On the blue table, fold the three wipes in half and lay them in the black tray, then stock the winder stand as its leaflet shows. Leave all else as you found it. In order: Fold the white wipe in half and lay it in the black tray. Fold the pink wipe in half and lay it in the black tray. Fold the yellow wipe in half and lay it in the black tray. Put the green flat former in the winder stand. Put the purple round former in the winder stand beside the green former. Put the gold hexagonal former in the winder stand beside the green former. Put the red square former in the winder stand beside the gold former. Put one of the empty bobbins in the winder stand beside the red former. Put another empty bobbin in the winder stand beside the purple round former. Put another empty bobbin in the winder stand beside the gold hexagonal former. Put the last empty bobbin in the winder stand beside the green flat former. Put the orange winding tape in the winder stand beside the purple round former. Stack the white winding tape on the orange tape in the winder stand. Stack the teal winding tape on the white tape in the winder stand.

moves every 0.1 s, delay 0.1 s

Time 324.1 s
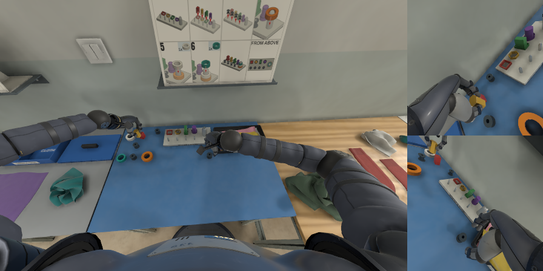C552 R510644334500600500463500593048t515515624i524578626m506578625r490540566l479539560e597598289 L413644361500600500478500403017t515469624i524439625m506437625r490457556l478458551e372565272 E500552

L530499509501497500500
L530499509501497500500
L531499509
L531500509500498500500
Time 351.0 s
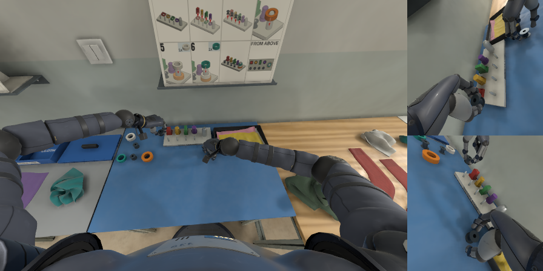C552 R508663337500600500444500583042t515518624i524575626m506575625r490540566l479539559e596602287 L442648363496599515425507435011t515468624i524441625m507442625r490457556l478458551e381566285 E500552

L514503493499491499500
L512506496500493500500
L509506499500495500500
L504505500
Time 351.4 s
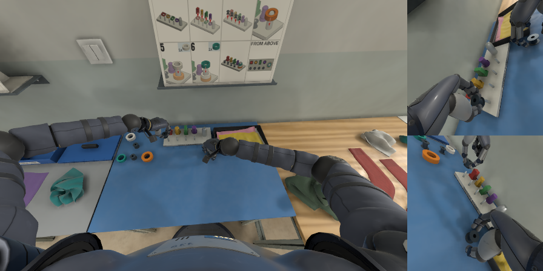C552 R508663337500600500444500583042t515518624i524575626m506575625r490540566l479539559e596602287 L448649360496599513434507425011t515468624i524441625m507442625r490457556l478458551e382569285 E500552

L501504500
hold
hold
hold
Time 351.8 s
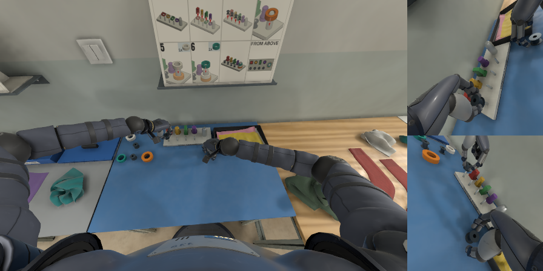C552 R508663337500600500444500583042t515518624i524575626m506575625r490540566l479539559e596602287 L449651360496599513436507424011t515468624i524441625m507442625r490457556l478458551e383571285 E500552

L501500500501500499500
hold
L500502500501500498500
L500503501502500497500
L500504500
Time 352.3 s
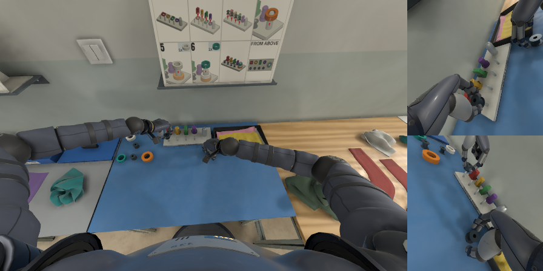C552 R508663337500600500444500583042t515518624i524575626m506575625r490540566l479539559e596602287 L450651360498599514436509424011t515468624i524441625m507442625r490457556l478458551e382572285 E500552

L500503500
L500504500
L500504500
L500504500
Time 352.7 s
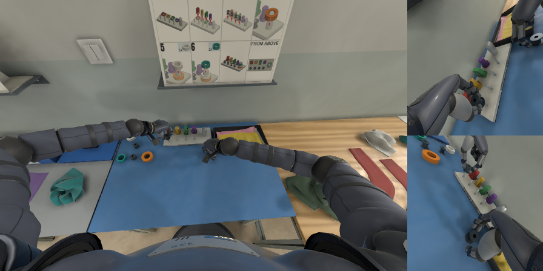C552 R508663337500600500444500583042t515518624i524575626m506575625r490540566l479539559e596602287 L450653360499599515436511424011t515468624i524441625m507442625r490457556l478458551e383573284 E500552

L500504500
L501504500t503490497i498507497
L501504500
L500505499
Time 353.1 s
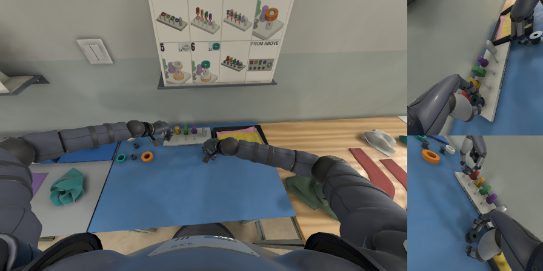C552 R508663337500600500444500583042t515518624i524575626m506575625r490540566l479539559e596602287 L450654360499599515436511424011t515468624i524441625m507443625r490457556l478458551e383574284 E500552

L500505499
L501504499
L501504499
L500505499
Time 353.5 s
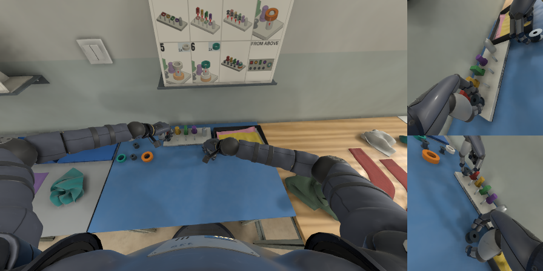C552 R508663337500600500444500583042t515518624i524575626m506575625r490540566l479539559e596602287 L450656360499599515436511424011t516468624i523441625m507443625r490457556l478458551e383575284 E500552

L500505499
L500505499
L501505499
L501505499
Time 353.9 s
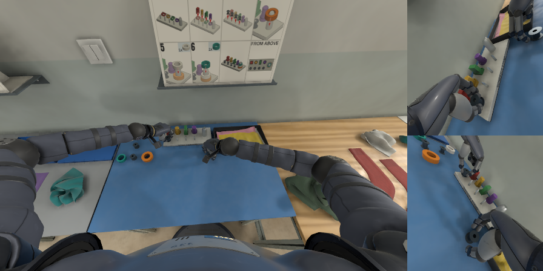C552 R508663337500600500444500583042t515518624i524575626m506575625r490540566l479539559e596602287 L450658360499599515436511424011t516467624i523441625m507443625r490457556l478458551e384576285 E500552

L500504499
L500503499t501490498
L501503499
hold
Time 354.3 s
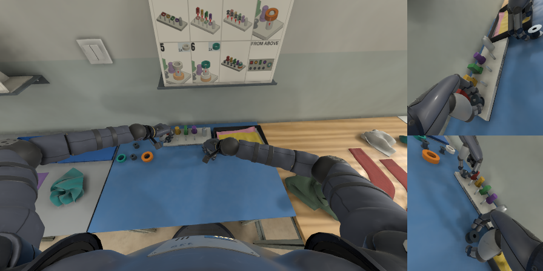C552 R508663337500600500444500583042t515518624i524575626m506575625r490540566l479539559e596602287 L450660360499599515436511424011t516467624i523441625m507443625r490457556l478458551e384577285 E500552

hold
Lt502491497
Lt501496499i500503499m500502499
Lt500501500i500499500m500499500
Lt500502500i500498500m500498500
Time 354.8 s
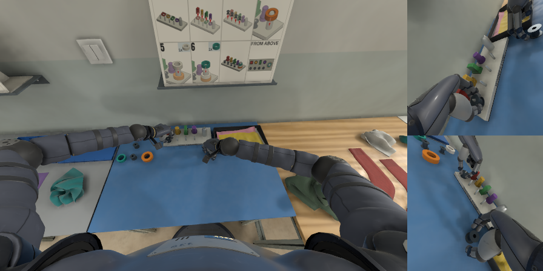C552 R508663337500600500444500583042t515518624i524575626m506575625r490540566l479539559e596602287 L450660360499599515436511424011t515468624i523441625m507442625r490457556l478458551e384578285 E500552

Lt500503500i500497500m500497500
Lt500504500i500496500m500496500
Lt500508500i500491500m500489500r500501502l500501501
Lt500509500i500489500m500487500r500503504l501503503
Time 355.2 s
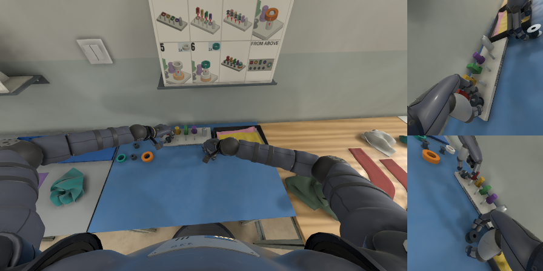C552 R508663337500600500444500583042t515518624i524575626m506575625r490540566l479539559e596602287 L450660360499599515436511424018t515471624i524438625m507439625r490457556l478458551e384578285 E500552

Lr500502506l500502505
Lr500501504l500501503
Li500498500r500500502l500500502
Lr500500502l501500502
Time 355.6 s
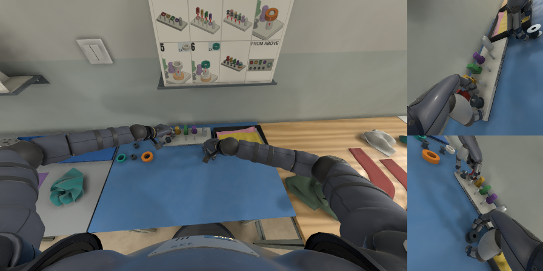C552 R508663337500600500444500583042t515518624i524575626m506575625r490540566l479539559e596602287 L450660360499599515436511424038t515479624i524427625m507426625r490460561l478461556e385578285 E500552

hold
L499496500r500500502e499495501
L499491500r500500502l500500502e497492500
L498486499r500500502e495491498
L495482498r500500502l500500502e493487497
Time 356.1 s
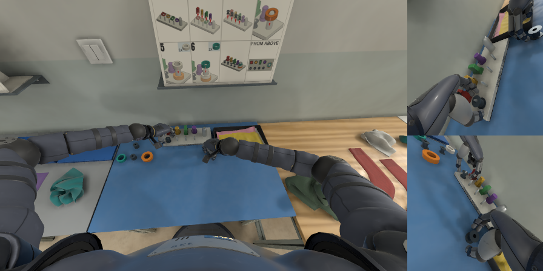C552 R508663337500600500444500583042t515518624i524575626m506575625r490540566l479539559e596602287 L450658360499599515436511424039t515480624i524426625m507426625r490460564l479461558e384576285 E500552

L489483497
L484487496t500502500i500498500m500499500
L480492495499500500500
L478496496498499500500
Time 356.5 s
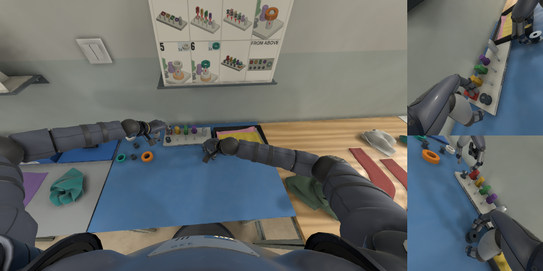C552 R508662337500600500444500583042t515518624i524575626m506575625r490540566l479539559e596602287 L445651359499599515436511424039t515480624i524426625m507426625r490460566l479461560e380570282 E500552

L477500496498499501500
L477501497498499501500
L476501497498500501500
L476500497498500501500
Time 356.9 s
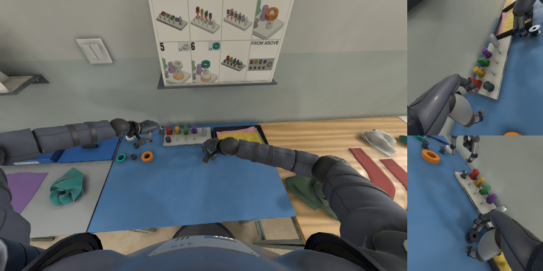C552 R508662337500600500444500583042t515518624i524575626m506575625r490540566l479539559e596602287 L435650357498599513437509423042t514482624i524424625m507425625r490460566l479461560e376566278 E500552

L477501496498499501500
L477501496498499501500e495494493
L476501496497500501500e495493493
L476501497
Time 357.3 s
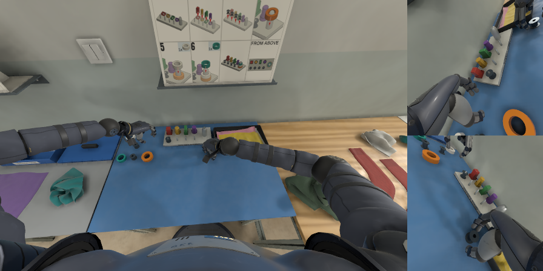C552 R508663337500600500444500583042t515518624i524575626m506575625r490540566l479539559e596602287 L424651356497599510437505422042t514482624i524424625m507425625r490460566l479461560e374563275 E500552

L477501497498499501500
L477501496498499501500
R501500500 L478503497498500501500
R502501501501500500500 L479507497
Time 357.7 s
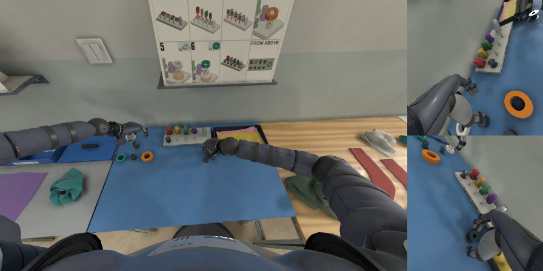C552 R508662337500600500444500583042t515518624i524575626m506575625r490540566l479539559e596602287 L414651354496600506438502422042t514482624i524424625m507425625r490460566l479461560e371563271 E500552

R501502502 L482512498
R501502502 L486517499
R500502501 L490519500500499500500
R500502500 L495519500
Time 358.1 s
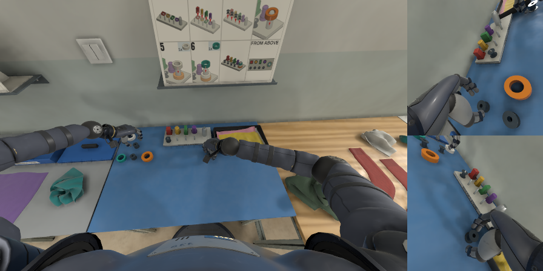C552 R508663337500600500444500583042t515518624i524575626m506575625r490540566l479539559e596602287 L406656353495600505438501422042t514482624i524424625m507425625r490460566l479461560e371566269 E500552

R500502499 L499515500
L500511500
L500506500
R500500500
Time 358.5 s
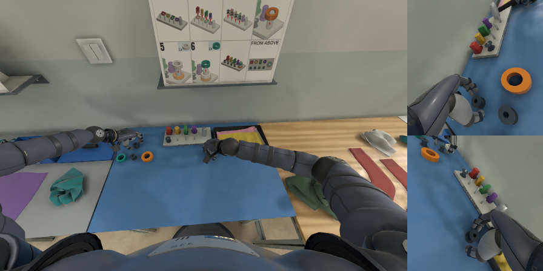C552 R508664337500600500444500583042t515518624i524575626m506575625r490540566l479539559e596602286 L404663353495600505438501421042t514482624i524424625m507425625r490460566l479461560e372571270 E500552

L500500500
hold
Rt500501500i500498500m500499500 Lt501499500m500501500
Rt500506500i500494500m500495500 Lt501495500i500504500m500505500
Ri500494500
Ri500493500m500495500 Li500504500m500505500
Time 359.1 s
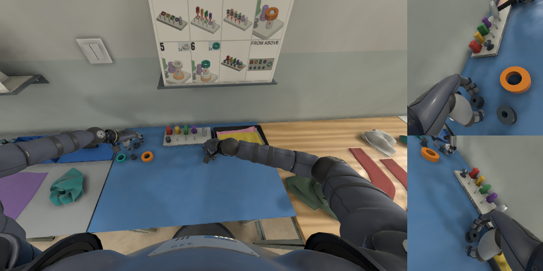C552 R508664337500600500444500583039t515520624i524573626m506574625r490540566l479539559e596602286 L404664353495600505438501421040t515481624i524425625m507426625r490460566l479461560e372571270 E500552

Rt500504500i500493500m500495500 Lt500497500i500504500m500505500
Rt500504500i500493500m500495500 Lt500497500i500504500m500505500
Rt500504500i500493500m500495500 Li500504500m500505500
Rt500504500i500493500m500495500 Lt500497500i500504500m500505500
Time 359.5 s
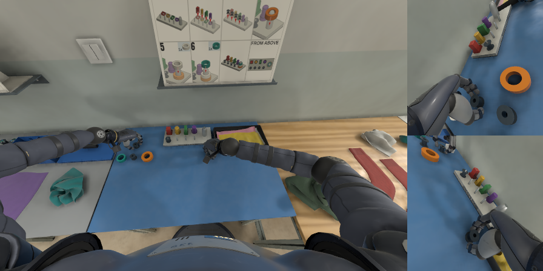C552 R508664337500600500444500583025t515526624i524564626m506567625r490540566l479539559e596602286 L404664353495600505438501421029t515476624i524431625m507433625r490460566l479461560e372571270 E500552

Rt500504500i500493500m500495500 Lt499497500i500504500m500505500
Rt500505500i500493499m500495500 Lt499497500i500504500m500505500
Rt500505500i500493499m500495500 Lt500496500i500504500m500505500
Rt500500499i500498499m500495500 Lt500496500i500504500m500505500
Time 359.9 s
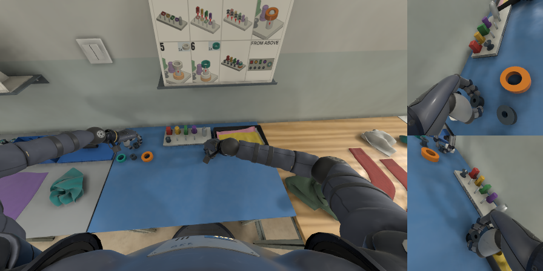C552 R508664337500600500444500583014t515530625i524557626m506561625r490540566l479539559e596602286 L404664353495600505439501421020t515473624i524435625m507439625r490460566l479461560e372571270 E500552

Rm500494500 Lt500496500i500504500m500505500
Rt501506499i499497499m500499499 Lt500496500i500504500m500505500
Rt501511498i499495499m500499498r500500499l500501499 Lt500501500i500504500m500501500
Rt501513498m500499498r500500497l501500497 Lt500499500i499500500m500502499
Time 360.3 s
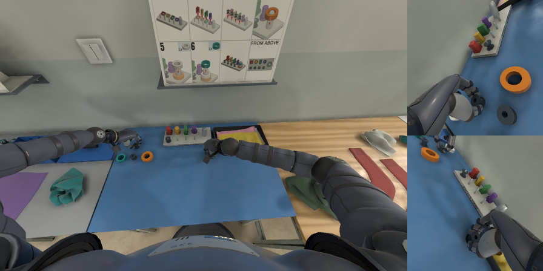C552 R508664337500600500444500583012t515529624i524555625m506557626r490540566l479539559e596602286 L404664353495600505439501421013t515469624i524440625m507444626r490460566l479461560e372571270 E500552

Rt501510497m500496498 Lt500494498i499501499m499503498r500500499l500500499
Rt501509498i498494498r500500497l501500497 Lt501489497i499502499m499505498r500500497l500500497
Rr500500497l500500497 Lt501487496i500505498m499506497l501500497
Lt501489497r500500497
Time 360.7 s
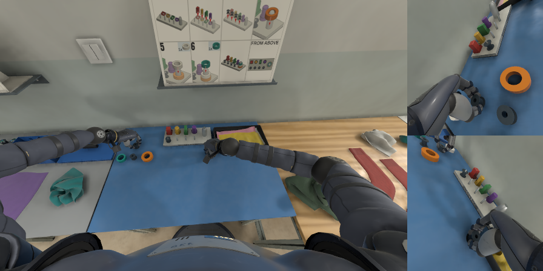C552 R508664337500600500444500583010t515532624i524555626m507559625r490540563l479539557e596602286 L404664353495600505438501421011t515468624i523440625m506445625r490460565l478461559e372571270 E500552

Rr500500497l500500498 Lr500500497l501499497
Lt500492498i499504499m500504498
Rr499501497l500501498 Lt500494499i499503500m500503499r500500497
Lr500500497l500500498
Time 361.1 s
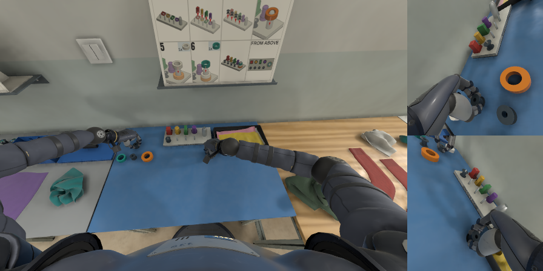C552 R508664337500600500444500583010t515532625i524555626m507559625r491540559l479539554e596602286 L404664353495600505439501421010t515468624i524441625m506445625r490460561l479460555e372571270 E500552

Li499503499l500500498
Lt500493498r500499498
R500497500m499496498r500502499l500501499 L500497500
R500492500 L500493500l500499499
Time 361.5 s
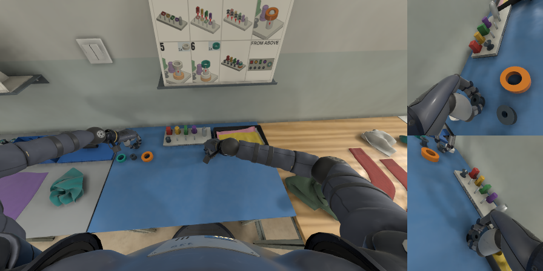C552 R508664337500600500444500583010t515532625i524555626m507559625r490541557l478540552e596602286 L404664353495600505438501421010t515468624i523440625m506445625r490459558l479460553e372571270 E500552

R499487501e502492505 L501488500r499499499
R498483502501500500500 L502485500e498488500
R496482504503499499500 L503484500
R493483506505498497500 L506484500502500500500
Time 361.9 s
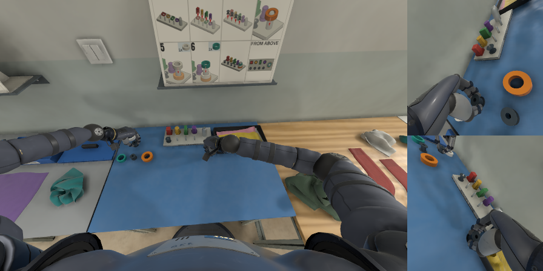C552 R508658338500600502444499583010t515532625i524555626m506559625r490543557l478541551e597600288 L405659353495600505439501421010t515468624i523440625m506445625r490458557l478459552e371568270 E500552

R490485508506498496500 L508486500503500499500
R488486509507498496500 L510487500504501499500
R488489511505498498500 L512487500504500499500
R488492513502498499500 L513488500504500499500
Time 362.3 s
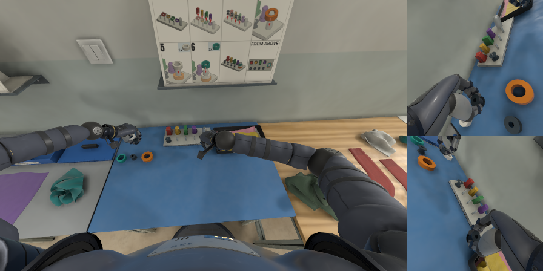C552 R503651342505599511441494581010t514532625i524555626m506559625r490543557l478541551e593598292 L409652353496599510438506422010t515468624i523440625m506445625r490458557l478459552e370565268 E500552

R487495514501498500500 L515491501503500499500
R486496514501497500500 L516495503
R485497514500497500500 L517498503
R486497515500498500500 L517498503
